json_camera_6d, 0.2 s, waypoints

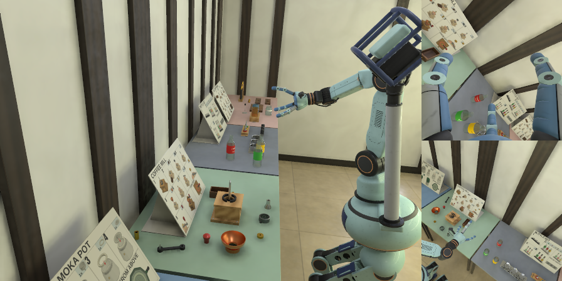R 329 -180 1655, -98 15 16, 0 -73 69, 142, tips 0 -82 147, 71 41 147, -71 41 147. Base. Camera 855, 3 -93 -36
{"arm": {"position": [0.329, -0.180, 1.655], "rotation": [-0.213, -0.670, -0.711, 0.000, -0.728, 0.686], "gripper": 0.142, "thumb": [0.000, -0.082, 0.147], "index": [0.071, 0.041, 0.147], "middle": [-0.071, 0.041, 0.147]}, "base": [0.000, 0.000, 0.000]}

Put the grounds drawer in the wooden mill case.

{"arm": {"position": [0.328, -0.165, 1.661], "rotation": [-0.213, -0.670, -0.711, 0.001, -0.728, 0.686], "gripper": 0.142, "thumb": [0.000, -0.082, 0.147], "index": [0.071, 0.041, 0.147], "middle": [-0.071, 0.041, 0.147]}, "base": [0.000, 0.000, 0.000]}
